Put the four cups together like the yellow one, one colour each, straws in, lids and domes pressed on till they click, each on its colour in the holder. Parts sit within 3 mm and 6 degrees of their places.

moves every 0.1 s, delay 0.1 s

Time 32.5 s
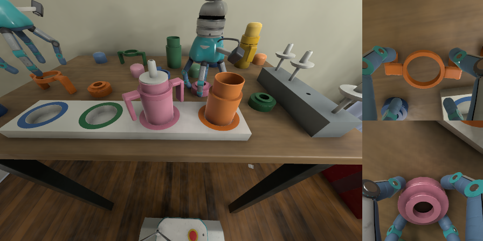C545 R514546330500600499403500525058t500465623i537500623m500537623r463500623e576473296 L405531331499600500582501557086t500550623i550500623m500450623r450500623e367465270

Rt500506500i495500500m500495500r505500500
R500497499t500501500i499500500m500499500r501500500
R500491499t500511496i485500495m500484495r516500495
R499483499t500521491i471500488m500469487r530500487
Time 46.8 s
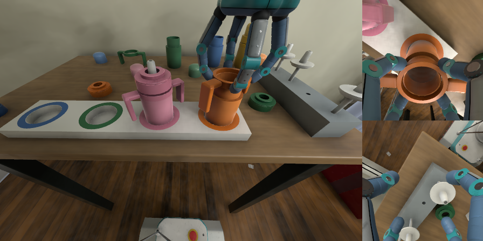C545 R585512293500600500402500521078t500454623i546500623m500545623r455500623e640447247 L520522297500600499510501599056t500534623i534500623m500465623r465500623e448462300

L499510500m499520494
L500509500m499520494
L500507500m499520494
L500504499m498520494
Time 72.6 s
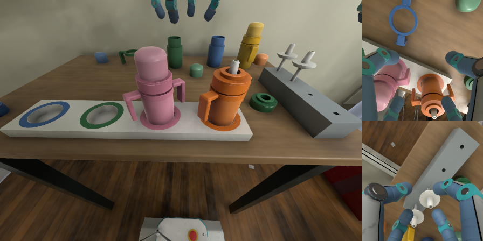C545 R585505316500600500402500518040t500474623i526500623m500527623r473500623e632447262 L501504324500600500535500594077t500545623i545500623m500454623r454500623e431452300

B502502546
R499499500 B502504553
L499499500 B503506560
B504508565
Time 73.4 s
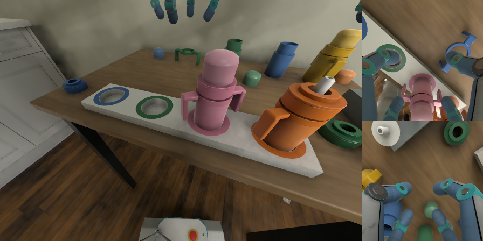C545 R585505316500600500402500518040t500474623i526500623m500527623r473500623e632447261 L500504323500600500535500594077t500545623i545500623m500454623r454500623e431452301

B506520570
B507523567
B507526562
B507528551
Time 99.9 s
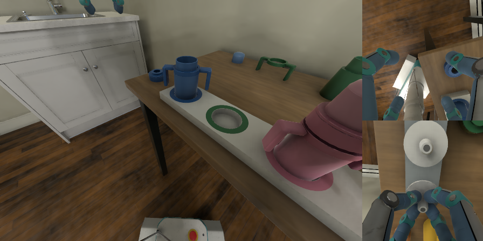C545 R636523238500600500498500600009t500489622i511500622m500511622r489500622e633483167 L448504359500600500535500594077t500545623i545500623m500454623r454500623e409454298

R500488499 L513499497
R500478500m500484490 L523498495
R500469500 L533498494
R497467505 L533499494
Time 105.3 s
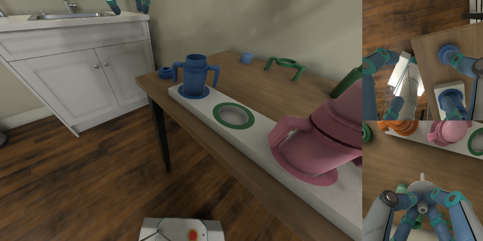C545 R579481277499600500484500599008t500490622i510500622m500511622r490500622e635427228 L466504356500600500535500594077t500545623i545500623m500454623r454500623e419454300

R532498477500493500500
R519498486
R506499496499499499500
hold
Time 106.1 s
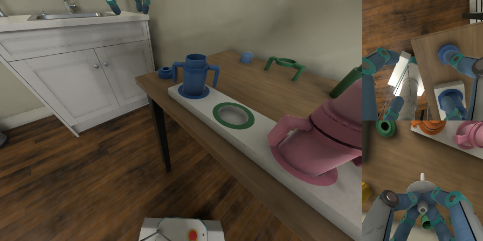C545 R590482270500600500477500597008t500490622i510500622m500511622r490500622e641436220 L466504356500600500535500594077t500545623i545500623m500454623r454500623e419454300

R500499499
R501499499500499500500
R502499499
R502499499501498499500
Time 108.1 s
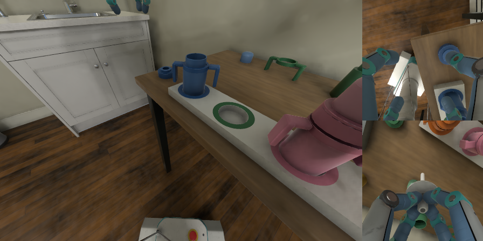C545 R592482270500600501459500591008t500490622i510500622m500511622r490500622e642438219 L466503356500600500535500594077t500545623i545500623m500454623r454500623e419454300

R497498500500494501500e502503506
R497499500499494501500e502503506
R497498500499494500500
R497497499500494500500
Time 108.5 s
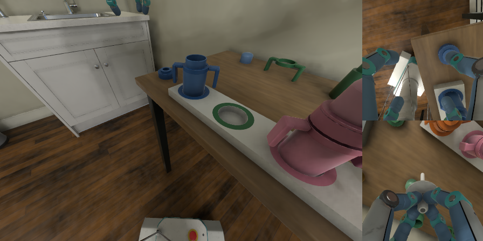C545 R591482271500600500453500588008t500490622i510500622m500511622r490500622e643440221 L466504356500600500535500594077t500545623i545500623m500454623r454500623e419454300

R497497499500495500500e499497501
R498498499500497500500
R498497500500497500500
hold
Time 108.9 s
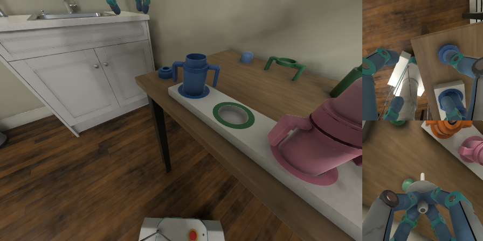C545 R590481271500600500447500585008t500490622i510500622m500511622r490500622e643439222 L466504356500600500535500594077t500545623i545500623m500454623r454500623e419454300

R500499499500499500500
R499499498500499500500
R499498499500499500500
hold
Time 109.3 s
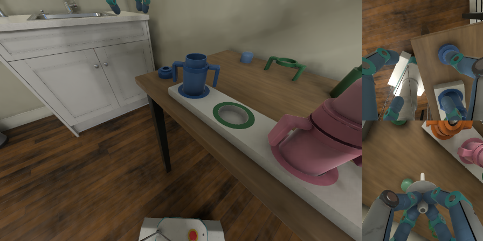C545 R590481270500600500445500584008t500490622i510500622m500511622r490500622e643439222 L466504356500600500535500594077t500545623i545500623m500454623r454500623e419454300

hold
hold
R493498508 L493499500
R485498518e502522546 L486499501
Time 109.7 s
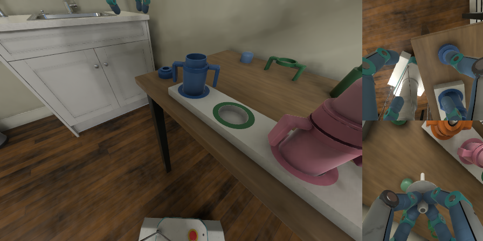C545 R588481272500600500445500584008t500490622i510500622m500511622r490500622e643441227 L464504356500600500535500594077t500545623i545500623m500454623r454500623e418454301

R475499530e494525565 L479499504
R467498537e484520571 L475499504
R462498538e475505563 L478498503
R459499537e470491552 L484498501
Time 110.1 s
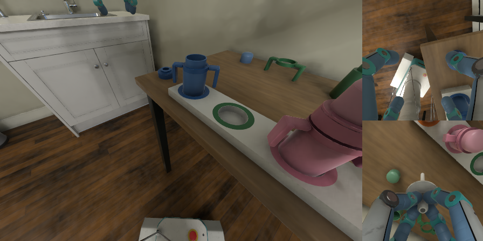C545 R575481287500600499445501584008t500490622i510500622m500511622r490500622e636449255 L455504358500600500535500594077t500545623i545500623m500454623r454500623e412454299

R458499534e468491546 L492498500
R457500533e465496544
R456502532e463493538 L500499499
R455503530e461493534
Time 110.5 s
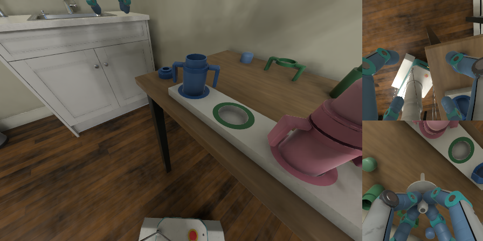C545 R556482302501600499445501584008t500490622i510500622m500511622r490500622e620445274 L453504358500600500535500594077t500545623i545500623m500454623r454500623e411454299

R453504527
R452506524501501501500
R451508522
R451510521
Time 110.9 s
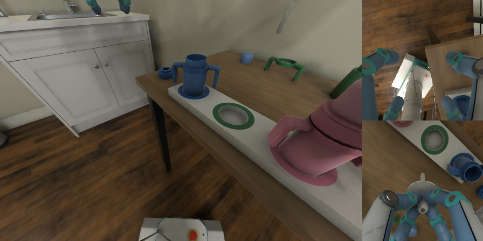C545 R534486314500600499446501584008t500490622i510500622m500511622r490500622e601446288 L453504358500600500535500594077t500545623i545500623m500454623r454500623e411454299

R451514518
R452518515
R457524512
R464531509
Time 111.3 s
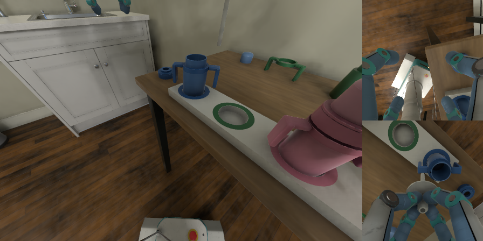C545 R513494321500600500446500584008t500490622i510500622m500511622r490500622e581450295 L453504358500600500535500594077t500545623i545500623m500454623r454500623e411454299

R478538505e481517505
R491542502t500511493m500486492
R498536500
R500526499
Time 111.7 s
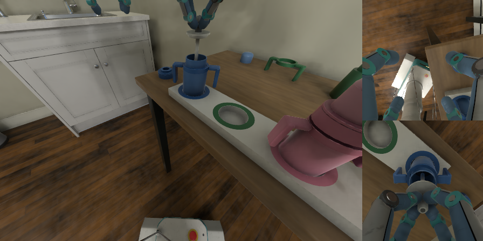C545 R507512323500600500446500584008t500490621i510500622m500511622r490500622e575458297 L453504358500600500535500594077t500545623i545500623m500454623r454500623e411454299

R500513499
hold
hold
hold
hold
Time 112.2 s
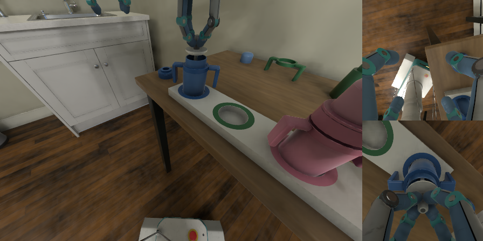C545 R507515323500600500446500584008t500490621i510500622m500511622r490500622e576461297 L453504358500600500535500594077t500545623i545500623m500454623r454500623e411454299

R501501500
R502504502
R502504501
R500503500
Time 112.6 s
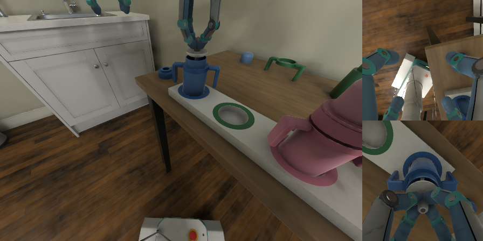C545 R508517323500600500446500584008t500490621i510500622m500511622r490500622e576462297 L453504358500600500535500594077t500545623i545500623m500454623r454500623e411454299

R500504499
R500506499
hold
R500500499
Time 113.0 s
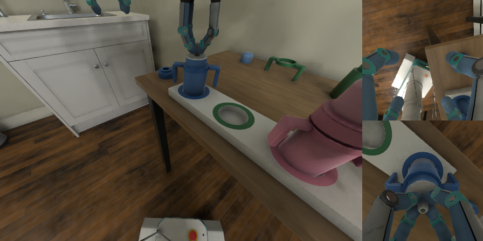C545 R508519323500600500446500584008t500490621i510500622m500511622r490500622e576463297 L453504358500600500535500594077t500545623i545500623m500454623r454500623e411454299

hold
hold
Rt500505497i491500495m500492496r509500495 Lt500505500i505500500m500495500r496500500
R500498499t500500501i499500500m500499500r501500500
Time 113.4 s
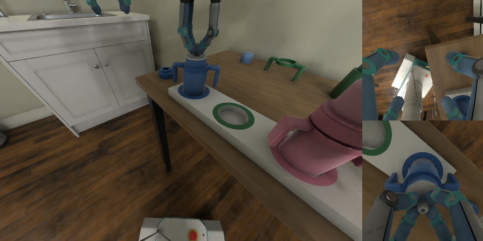C545 R508519323500600500446500584008t500490621i510500622m500511622r490500622e576463297 L453504358500600500535500594079t500546623i546500623m500454623r454500623e411454299

Rt500499500i501500500m500501500r499500500 Lm500496500r496500500
Rt500498500i503500500m500503500r497500500
R500498500t500497499i503500499m500504499r496500499
R500496500t500491500i509500500m500509500r491500500
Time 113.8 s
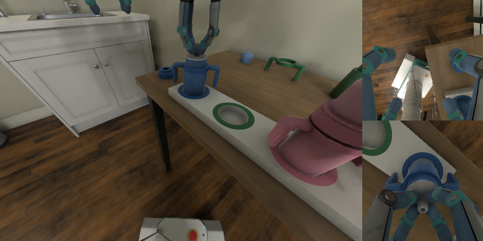C545 R508519323500600500446500584013t500487622i513500622m500514622r487500622e576463297 L453504358500600500535500594086t500550623i550500623m500450623r450500623e411454299

R502489499t500483501i517500501m500517501r483500501
R506482498t500476501i524500501m500524501r476500501 L501500499
R519482498t500472501i528500501m500528501r472500501 L508506499500501500500
R533486498t500478500i524500500m500523500r476500500 L516515498
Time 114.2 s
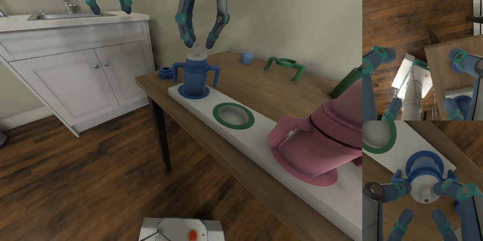C545 R512513323500600500446500584058t500464623i534500623m500535623r465500623e580460296 L454505358500600500535500594086t500550623i550500623m500450623r450500623e412455299

R544491498 L527525498500502500500
R550494498e545495487 L534533498
R553497498t500498500e545495484 L537536498501502500500
R553499497m500502500 L537537498500502500500
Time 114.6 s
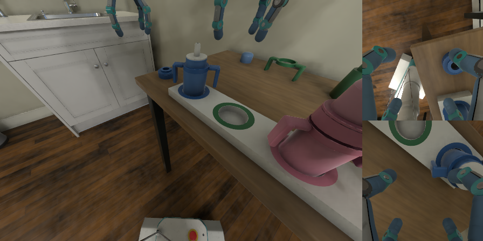C545 R533511323500600500446499584085t500451623i549500623m500549623r450500623e599457291 L468519357500600500538500593086t500550623i550500623m500450623r450500623e422462301

R552500497 L536536498500502500500
R552500498500499500500 L535533498501502500500
R552502498 L527527497501502500500
R552503498 L519518498
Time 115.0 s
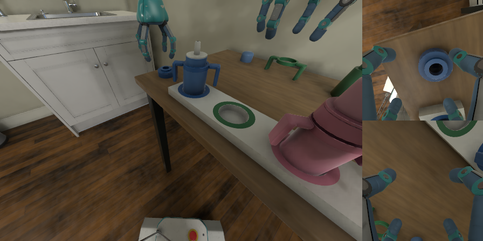C545 R556511322499600500445500584087t500450623i550500623m500550623r450500623e616458281 L482534356500600500540500591086t500550623i550500623m500450623r450500623e437470301

R552503498 L509509499500501500500
R552503498e527497473 L503502499
R551503497e524496473
R551503498e522495472
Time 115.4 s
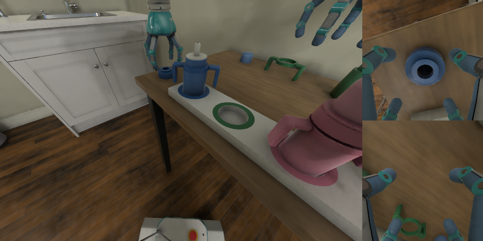C545 R579514322500600500445500584087t500450623i550500623m500550623r450500623e629458268 L485538357500600500541500591086t500550623i550500623m500450623r450500623e441473300

R552505498
R552504498
R551504498
R548504498500500500500
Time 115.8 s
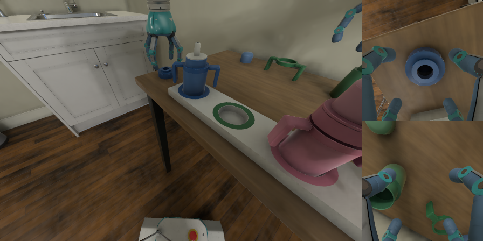C545 R603517322500600500445500584087t500450623i550500623m500550623r450500623e637456257 L485537357500600500541500591086t500550623i550500623m500450623r450500623e441472301

R537503499
R525502499
R513500499
hold
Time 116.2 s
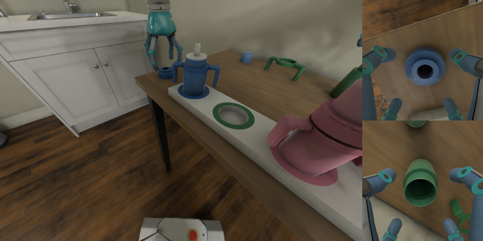C545 R615518321500600500445500583087t500450623i550500623m500550623r450500623e639457253 L485537357500600500541500591086t500550623i550500623m500450623r450500623e441472301

hold
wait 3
R499498499
hold
hold
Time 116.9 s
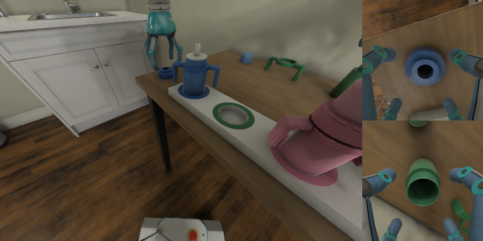C545 R615518321500600500445500583087t500450623i550500623m500550623r450500623e639456253 L485537357500600500541500591086t500550623i550500623m500450623r450500623e441472301

hold
R500505500t500505500i494500500m500495500r505500500
R500511500
R500517499t500505500m500495500r505500500
R500520499t500504500i495500500m500495500r505500500
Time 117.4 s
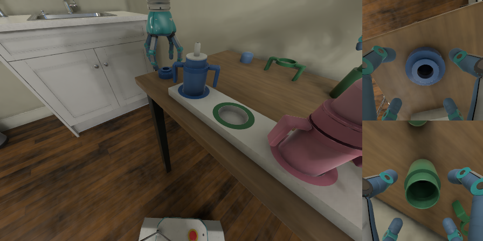C545 R615521322500600500445500583079t500454623i546500623m500547623r453500623e639458253 L485537357500600500541500591086t500550623i550500623m500450623r450500623e441472300

R500521500t500505500i495500500m500495500r505500500
R500520500i495500500m500495500r505500500
R500515499t500505500i495500500m500495500r505500500
R500509499t500505500i495500500m500495500r505500500
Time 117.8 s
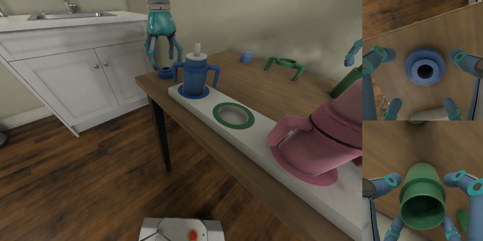C545 R615531322500600499445500583069t500459623i541500623m500541623r459500623e639462254 L485537357500600500541500591086t500550623i550500623m500450623r450500623e441472300

R500503499t500505500i495500500m500495500r505500500
Rt500505500i495500500m500495500r505500500
Rt500505500i495500500m500495500r505500500
Rt500505500i495500500m500495500r505500500
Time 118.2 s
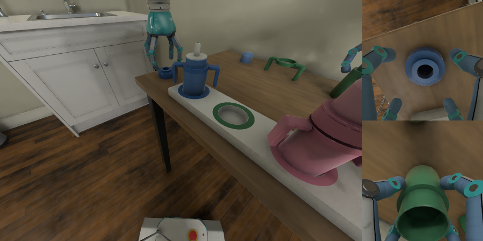C545 R615533322500600499445500583059t500465623i536500623m500536623r464500623e639463255 L485537357500600500541500591086t500550623i550500623m500450623r450500623e441472301

R500497499t500503499m500496499
R499491499t500508498i489500497m500488497r512500497e500493500 Le500499500
R495485498t500513496i481500494m500480494r519500494
R483482494t500514495i479500493m500479493r521500493
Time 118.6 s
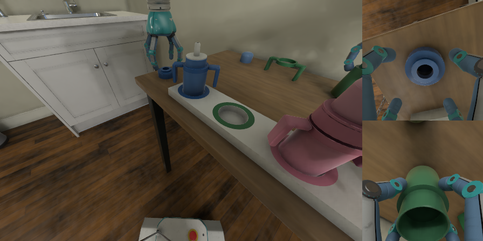C545 R614530321500600500445500584055t500466623i534500623m500535623r466500623e638460254 L485537357500600500541500591086t500550623i550500623m500450623r450500623e441472301

R469482491
R458484488
R452487486r519500494
R449489485500501500500
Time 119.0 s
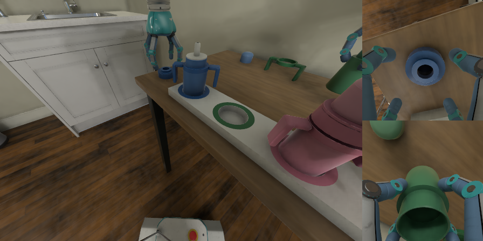C545 R597523317500600500445500583054t500467623i534500623m500534623r466500623e637459257 L485537357500600500541500591086t500550623i550500623m500450623r450500623e441472301

R448490485
R448491485
R448492485499501500500e482500525
R448494485e480501527
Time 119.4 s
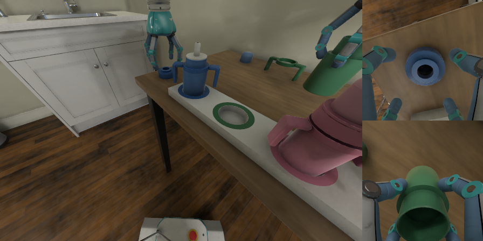C545 R574520310500600500446500584054t500467623i533500623m500534623r466500623e631459266 L485537357500600500541500591086t500550623i550500623m500450623r450500623e441472301

R448495485e477502528
R448495485
R448496485500501500500
R448498486
